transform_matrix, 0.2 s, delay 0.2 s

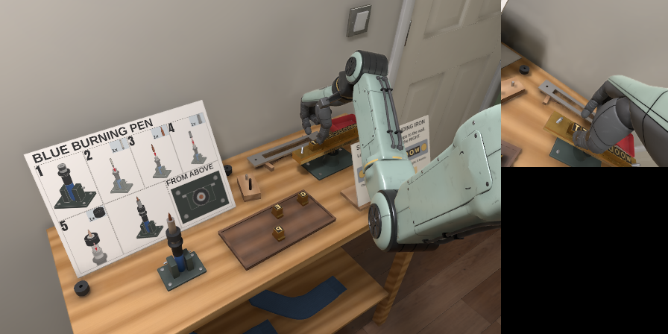R 703 -82 959, 1 0 -100, 97 24 1, 16, tips 19 31 149, 20 81 150, 8 52 89, -13 48 79. Base. Camera -63 294 1532, 75 -19 -63, -26 -96 -2
matrix: -0.238 0.971 0.007 0.703 0.971 0.238 -0.004 -0.082 -0.006 0.006 -1.000 0.959; gripper: 0.016; thumb: 0.019 0.031 0.149; index: 0.020 0.081 0.150; middle: 0.008 0.052 0.089; ring: -0.013 0.048 0.079
base: 0.000 0.000 0.000

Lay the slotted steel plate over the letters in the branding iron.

matrix: -0.239 0.971 0.005 0.704 0.971 0.239 -0.004 -0.082 -0.005 0.004 -1.000 0.960; gripper: 0.029; thumb: 0.019 0.021 0.151; index: 0.020 0.094 0.152; middle: 0.008 0.053 0.100
